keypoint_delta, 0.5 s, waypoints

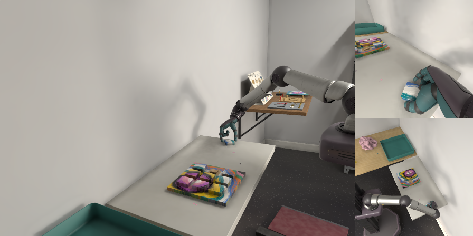R 261 500 1301, 2 83 -56, -100 0 -4, 39, tips 15 10 125, 15 84 125, 6 44 74, -10 40 66, -22 40 59. Camera 524, -2 26 96, 100 6 0

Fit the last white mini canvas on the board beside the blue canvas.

R501506500492501500506501501t500505500i500495500m500500500r500500500l500500499
